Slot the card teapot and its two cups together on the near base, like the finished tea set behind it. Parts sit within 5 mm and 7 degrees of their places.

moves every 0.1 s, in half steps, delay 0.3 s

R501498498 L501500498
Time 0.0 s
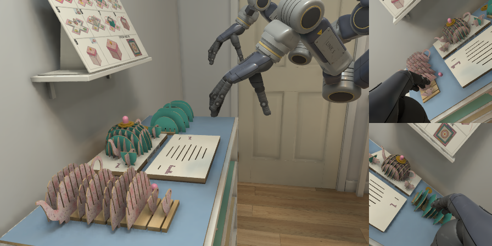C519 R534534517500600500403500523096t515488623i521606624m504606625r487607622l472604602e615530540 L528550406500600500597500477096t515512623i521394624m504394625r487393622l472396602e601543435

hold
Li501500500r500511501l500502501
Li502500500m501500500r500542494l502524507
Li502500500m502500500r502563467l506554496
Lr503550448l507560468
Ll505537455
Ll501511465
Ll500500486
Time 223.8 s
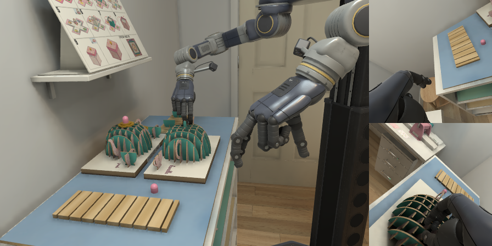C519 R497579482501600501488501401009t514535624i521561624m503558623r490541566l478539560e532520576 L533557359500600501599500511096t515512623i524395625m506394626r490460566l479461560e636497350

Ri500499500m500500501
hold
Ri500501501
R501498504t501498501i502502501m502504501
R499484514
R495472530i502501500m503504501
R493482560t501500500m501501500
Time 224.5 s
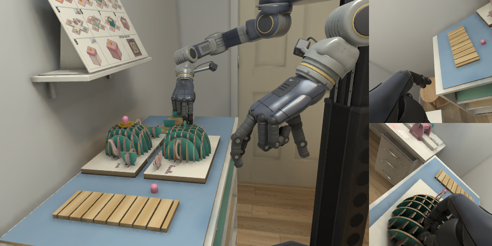C519 R497579482501600500488501401008t514535624i521559625m504557624r490541566l478539560e532520576 L533557359500600501599500511096t515512623i524395625m506394626r490460566l479461560e636497350

R488502590e555502537
R485514603e562506536
R485518605e559510529
R483520603e553512522
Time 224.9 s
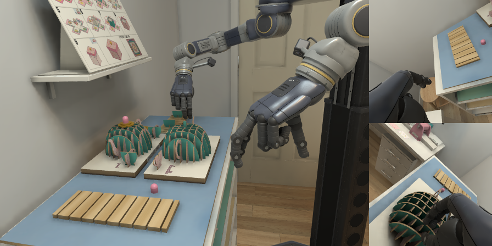C519 R495575489500600501488501401013t515533625i524560625m507561625r490541566l478539560e536520580 L533557359500600501599500511096t515512623i524395625m506394626r490460566l479461560e636497350

R483520603e546510516
R483518603500502500500e542508513
R485518603e535508510
R485518603e527504508
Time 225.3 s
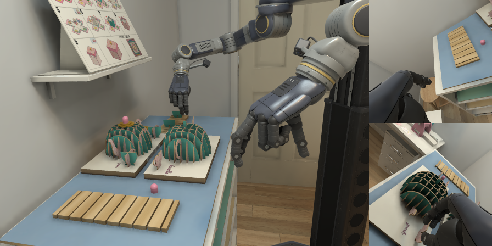C519 R492579511501600500488500401012t515533624i524560625m506561625r490541566l478539560e550522587 L533557359500600501599500511096t515512623i524395625m506394626r490460566l479461560e636497350

R485518605e516504503
R483518605502500500500e508502502
R483520603e498500500
R484518601e493504496
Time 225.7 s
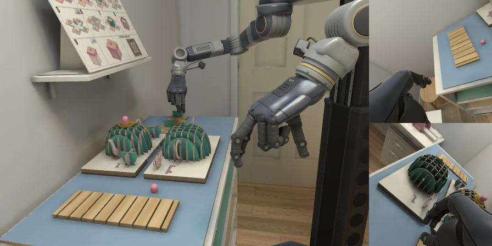C519 R488583534500600500487500401012t515533624i524560625m506561625r490541566l478539560e558523590 L533557359500600501599500511096t515512623i524395625m506394626r490460566l479461560e636497350

R486518599e487502495
R489516586e483498494
R490512572502502500500e479494495
R491510559
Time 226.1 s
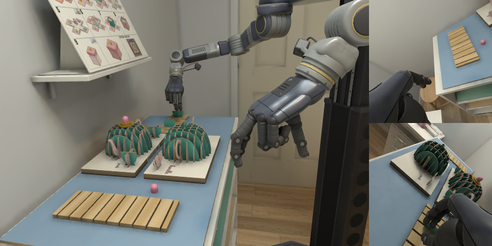C519 R484587557500600500487500401012t515533624i524560625m506561625r490541566l478539560e558524589 L533557359500600501599500511096t515512623i524395625m506394626r490460566l479461560e636497350

R493508552
R494508546
R495508540
R497504522
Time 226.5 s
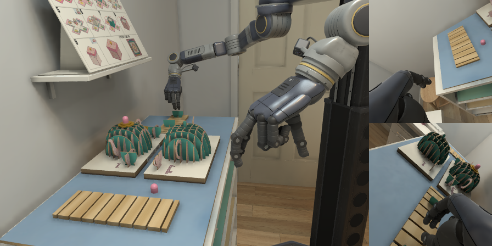C519 R481591574500600500486500401012t515533624i524560625m506561625r490541566l478539560e554524588 L533557359500600501599500511096t515512623i524395625m506394626r490460566l479461560e636497350

hold
hold
hold
hold
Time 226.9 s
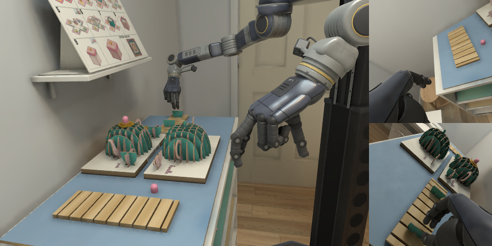C519 R480593582500600500486501401012t515533624i524560625m506561625r490541566l478539560e550524586 L532557359500600501599500511096t515512623i524395625m506394626r490460566l479461560e636497350

R502498500
hold
R504498499
hold
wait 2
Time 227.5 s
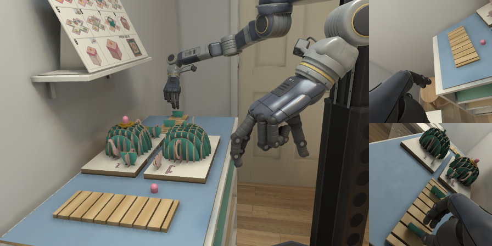C519 R480592582500600501486501401012t515533624i524560625m506561625r490541566l478539560e550524586 L533557359500600501599500511096t515512623i524395625m506394626r490460566l479461560e636497350

R500512500498500502500
R500524500
R502526498498500502500
R502522498
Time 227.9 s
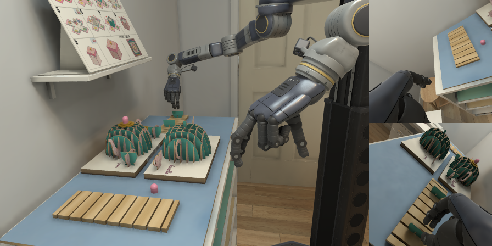C519 R480593582500600501486501401012t515533624i524560625m506561625r490541566l478539560e550524587 L533557359500600501599500511096t515512623i524395625m506394626r490460566l479461560e636497350

R502520500
R502518500
hold
R502502498
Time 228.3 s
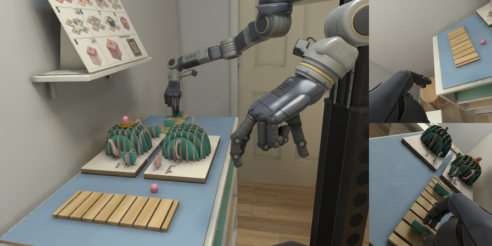C519 R480598581499600499486499401012t515533624i524560625m506561625r490541566l478539560e549527585 L533557359500600501599500511096t515512623i524395625m506394626r490460566l479461560e636497350

hold
hold
Rt501508499i498495499m499494498
hold
Rt501508499i498495499m499494498
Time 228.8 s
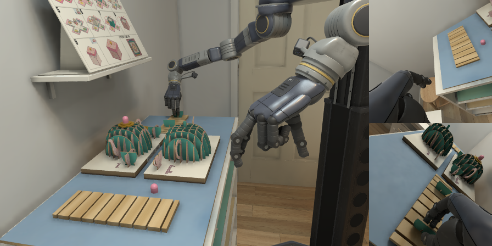C519 R480600581499600499486499401012t515533624i524560625m506561625r490541566l478539560e548529584 L533557359500600501599500511096t515512623i524395625m506394626r490460566l479461560e636497350

Rt501506499i499494498m499495498
Rt501510497m499495497
Rt501512496i499494498m499494497
Rt501513495m500494497
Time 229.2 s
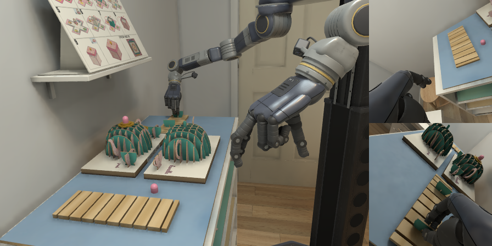C519 R480600581499600499486499401001t516540624i522556624m505555623r490541566l478539560e548529584 L533557359500600501599500511096t515512623i524395625m506394626r490460566l479461560e636497350

Rt501514495m500494497
Rt501515494
hold
hold
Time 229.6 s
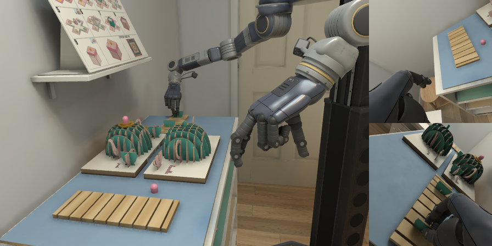C519 R480600581499600499486499401000t516541624i521555624m504553622r490541566l478539560e548529584 L533557359500600501599500511096t515512623i524395625m506394626r490460566l479461560e636497350

R502478500e500484508
R502456500
R502446498
R502450498
R504468501
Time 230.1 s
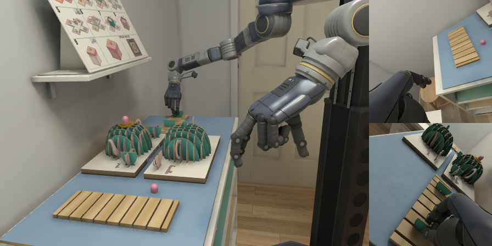C519 R480599582499600499486499401000t516542624i521555625m503553622r490541566l478539560e549527585 L532557359500600501599500511096t515512623i524395625m506394626r490460566l479461560e636497350

hold
R502498500
hold
R502496498
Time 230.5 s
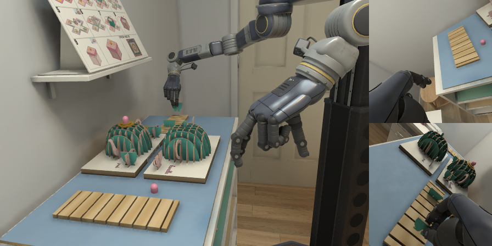C519 R480589581499600499486499401000t516542624i521556625m503553622r490541566l478539560e551523587 L533557359500600501599500511096t515512623i524395625m506394626r490460566l479461560e636497350

R505480489
R506464475
R509462443500498500500e520484513
R511470412e522490511
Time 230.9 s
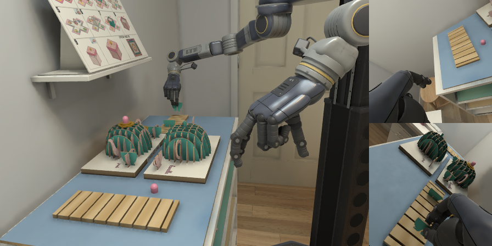C519 R480589581499600499486499401000t516542624i521556625m503553622r490541566l478539560e551523587 L532557359500600501599500511096t515512623i524395625m506394626r490460566l479461560e636497350

R512480398e519502506
R511484394498500498500e510502502
R507484393e498500500
R505484393498498500500e488498497
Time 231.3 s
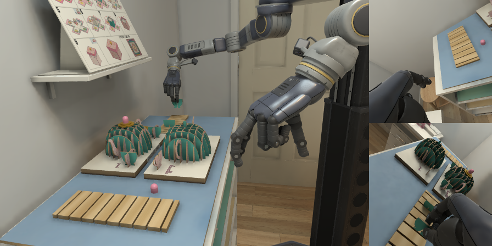C519 R481582570500600499487499401000t516542624i521556625m503553622r490541566l478539560e556520590 L533557359500600501599500511096t515512623i524395625m506394626r490460566l479461560e636497350

R505484393e481500494
R503484394e472500490
R501484396e466496488
R501484394498498500500e456494484
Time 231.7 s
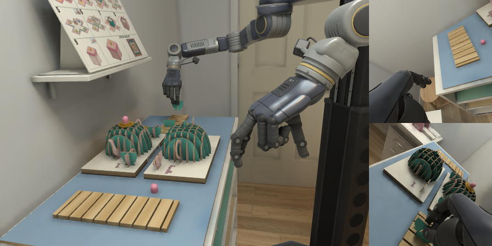C519 R483579546501600499488499401000t516542624i521556625m503553622r490541566l478539560e556520590 L533557359500600501599500511096t515512623i524395625m506394626r490460566l479461560e636497350

R499484393e447492478
R495484394
R492484396
R492484396498500500500e433490459
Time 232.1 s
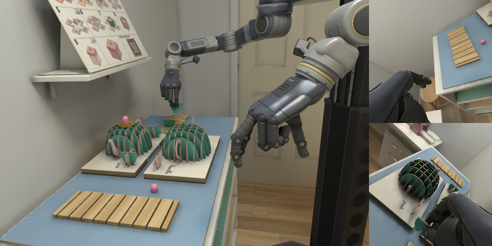C519 R483575523501600499489499401000t516542624i521556625m503553622r490541566l478539560e548519587 L533557359500600501599500511096t515512623i524395625m506394626r490460566l479461560e636497350

R490482395e427484449
R488482395500498500500e429486443
R486484397e430488435
R482484396498500500500e436488430
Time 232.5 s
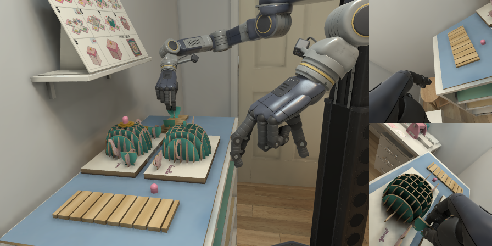C519 R481572499502600498489498401000t516542624i521556625m503553622r490541566l478539560e535517580 L533557359500600501599500511096t515512623i524395625m506394626r490460566l479461560e636497350

R480486397e439490423
R480490397e444492418
R479504399500498500500e450500411
R478518405e460510411
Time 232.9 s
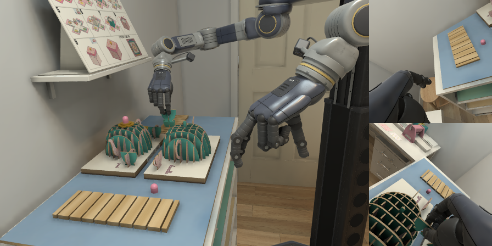C519 R477569476503600498490499401000t516542624i521556625m503553622r490541566l478539560e520514566 L533557359500600501599500511096t515512623i524395625m506394626r490460566l479461560e636497350

R482542426498500500500e475522427
R486560452
R493560476
R499548494
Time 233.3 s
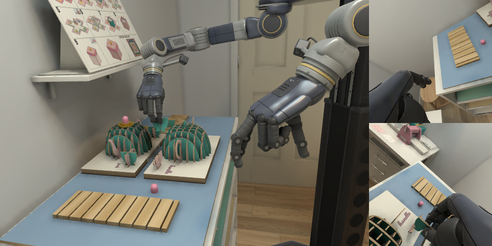C519 R472570453504600498491499400000t516542624i521556625m503553622r490541566l478539560e509514547 L533557359500600501599500511096t515512623i524395625m506394626r490460566l479461560e636497350

R502526502
hold
hold
hold
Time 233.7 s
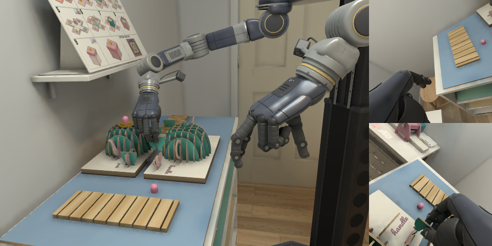C519 R470582446504600498491498400000t516542624i521556625m503553622r490541566l478539560e507521539 L533557359500600501599500511096t515512623i524395625m506394626r490460566l479461560e636497350

hold
hold
R501498504
hold
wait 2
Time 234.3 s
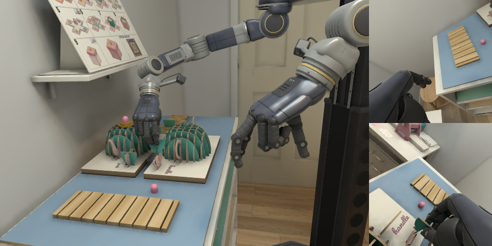C519 R470583446504600498491498400000t516542624i521556625m503553622r490541566l478539560e508521539 L533557359500600501599500511096t515512623i524395625m506394626r490460566l479461560e636497350

R504504501
R504510499
R504514501
R502516502
R502520502
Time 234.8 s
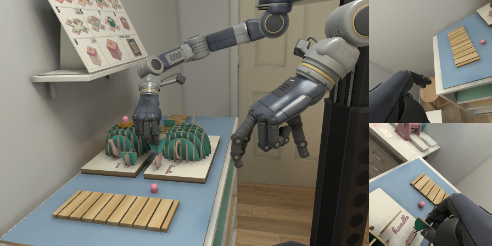C519 R470583446504600498491498400000t516542624i521556625m503553622r490541566l478539560e508522539 L533557359500600501599500511096t515512623i524395625m506394626r490460566l479461560e636497350

R502524502
R502522502e500506492
R502516502
hold
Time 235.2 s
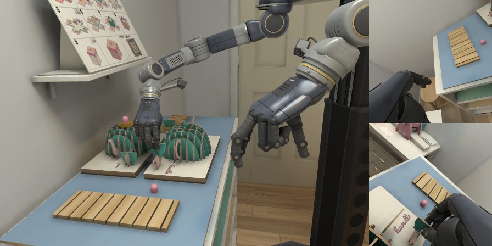C519 R470587446504600498491498400000t516542624i521556625m503553622r490541566l478539560e508524538 L533557359500600501599500511096t515512623i524395625m506394626r490460566l479461560e636497350

hold
Rt499504499
hold
Rt498494500i500503500m500504500
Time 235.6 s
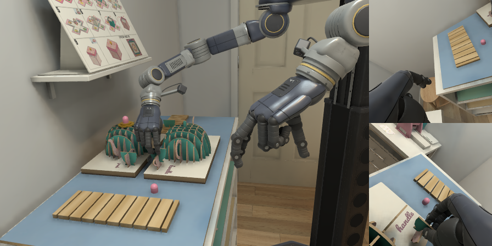C519 R470591446504600498491498400000t516542624i521556625m503553622r490541566l478539560e508525537 L533557359500600501599500511096t515512623i524395625m506394626r490460566l479461560e636497350

Rt499497499i499503500m501504500
Rt500498499m500504501
Rt500496499i500503500m500505502
Rt500494501m499504502
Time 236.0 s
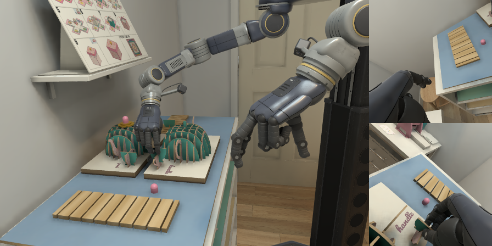C519 R470590445504600498491498400000t515539624i521555624m503553622r490541566l478539560e508525537 L533557359500600501599500511096t515512623i524395625m506394626r490460566l479461560e636497350

Rt500493502i501503500m499502501
Rt502498502
Rt500501501i500500501m500499501
Rt499503500i500498500
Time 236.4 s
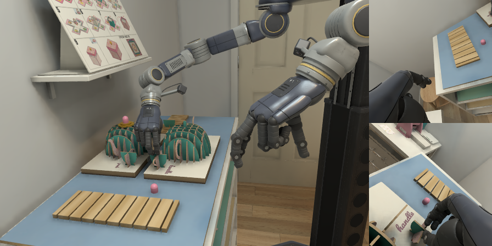C519 R470591446504600498491498400009t515535623i520559624m504559624r490541566l478539560e508525537 L533557359500600501599500511096t515512623i524395625m506394626r490460566l479461560e636497350

Rt498503499m501499501
Ri500498500
hold
Ri500500501
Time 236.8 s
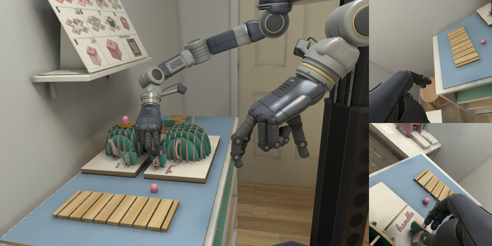C519 R470591446504600498491498400011t515533625i521560625m503559625r490541566l478539560e509525537 L533557359500600501599500511096t515512623i524395625m506394626r490460566l479461560e636497350

R502496502t501497500i503502500m502502500
R503480505
R506460510
R517442526
R529436545502500500500m501500500e507462553
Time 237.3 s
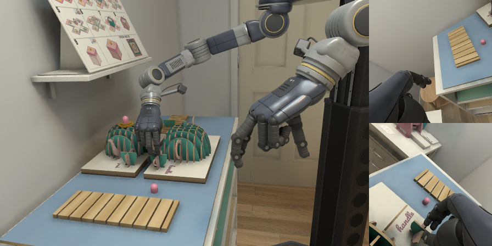C519 R470591446504600498491498400009t514535624i522559625m504559625r490541566l478539560e509525538 L533557359500600501599500511096t515512623i524395625m506394626r490460566l479461560e636497350

R538448568e519466572
R543466585500500500500e533480583
R540484595500502500500e546492588
R537496600e553498583
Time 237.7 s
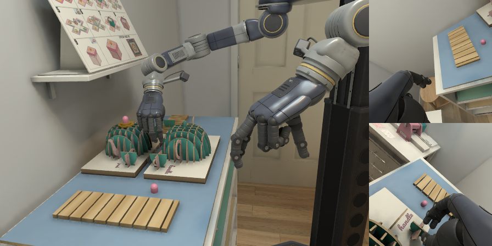C519 R474580451503600498491498400013t515533624i524561625m506561625r490541566l478539560e509519545 L533557359500600501599500511096t515512623i524395625m506394626r490460566l479461560e636497350

R531504601502500500500e559504577
R523506601e563508569
R514506603500500500500e564508561
R507506606500502500500e568508556
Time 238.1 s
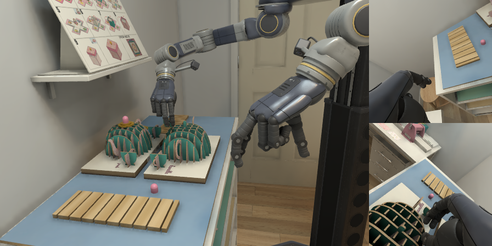C519 R482575471502600498489499401013t515533624i524561625m507561625r490541566l478539560e519516565 L533557359500600501599500511096t515512623i524395625m506394626r490460566l479461560e636497350

R501504605e562506544
R496504603502500500500e554506534
R487504604502500500500e547506527
R481504602502502500500e540504521
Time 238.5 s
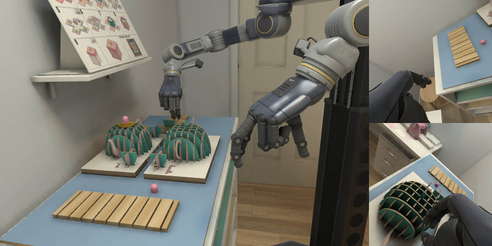C519 R485577493501600498489499401013t515533624i524561625m507561625r490541566l478539560e534518579 L533557359500600501599500511096t515512623i524395625m506394626r490460566l479461560e636497350

R478504602e530502515
R474508601e517502508
R468514597e506504501
R465522593502500502500e497510495
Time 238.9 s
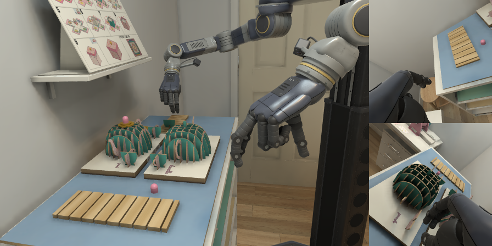C519 R483578516501600499488499401013t515533624i524561625m507561625r490541566l478539560e545519586 L533557359500600501599500511096t515512623i524395625m506394626r490460566l479461560e636497350

R469538577e490514492
R474550560502502500500
R486550536
R495540515
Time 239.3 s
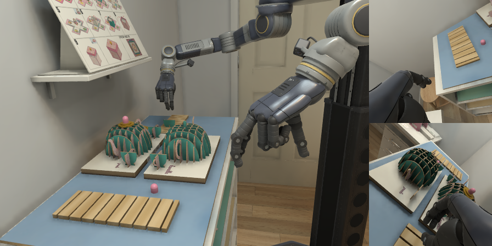C519 R476581538500600499488499401013t515533624i524561625m507561625r490541566l478539560e548521586 L533557359500600501599500511096t515512623i524395625m506394626r490460566l479461560e636497350

R501522504
R502506500
hold
hold
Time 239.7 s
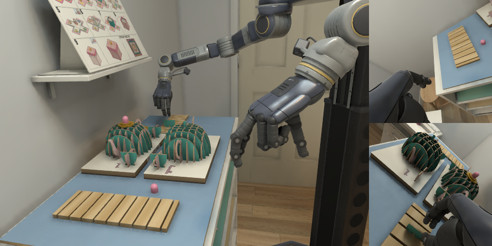C519 R472591546500600500487500401013t515533624i524561625m507561625r490541566l478539560e545525584 L532557359500600501599500511096t515512623i524395625m506394626r490460566l479461560e636497350

R502498500
hold
R502504500
R502516500498500502500
R504524501
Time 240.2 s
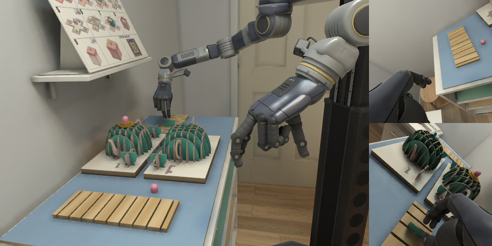C519 R472592546500600500487500401013t515533624i524561625m507561625r490541566l478539560e545526584 L533557359500600501599500511096t515512623i524395625m506394626r490460566l479461560e636497350

R502524500
R502522498
R502520498e495504495
R502516500
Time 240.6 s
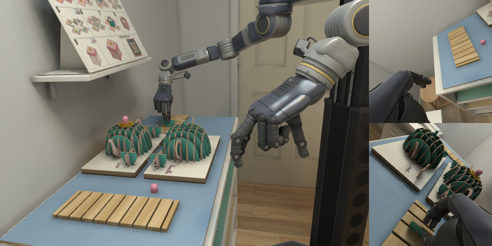C519 R472595547500600499487499401013t515533624i524561625m507561625r490541566l478539560e545528583 L533557359500600501599500511096t515512623i524395625m506394626r490460566l479461560e636497350

hold
hold
hold
hold
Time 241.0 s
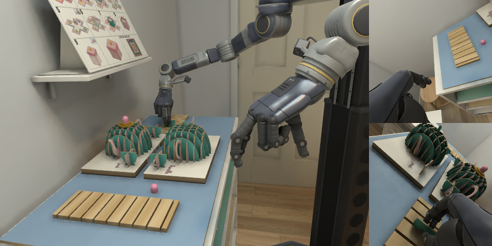C519 R472600547500600499487499401013t515533624i524561625m507561625r490541566l478539560e545530582 L533557359500600501599500511096t515512623i524395625m506394626r490460566l479461560e636497350

hold
R502498498
hold
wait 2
Rt501506500i498496499m499494497
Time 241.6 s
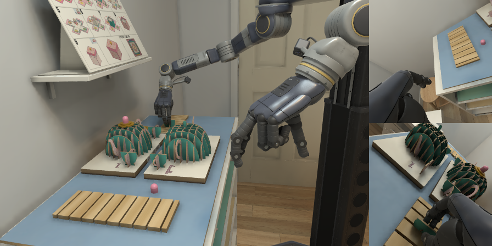C519 R472600546500600499487499401013t515533624i524561625m507561625r490541566l478539560e545530582 L533557359500600501599500511096t515512623i524395625m506394626r490460566l479461560e636497350

hold
Rt501507499i498496499m499494497
Rt501508498i499496499m499495498
Ri499496499m499496499
Rt501508499i499496499m499496499
Rt500507499i499496499m499496499
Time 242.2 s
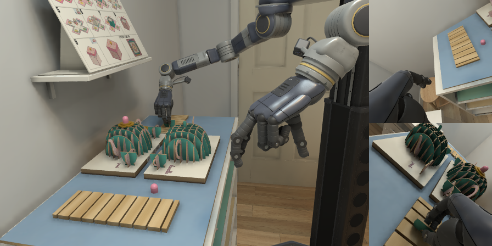C519 R472600546500600499487499401002t516538624i522557624m506555622r490541566l478539560e545530582 L533557359500600501599500511096t515512623i524395625m506394626r490460566l479461560e636497350

Rt500509498i500495499m500495498
Rt501513495i500494498m500494497
Rt501515494
hold
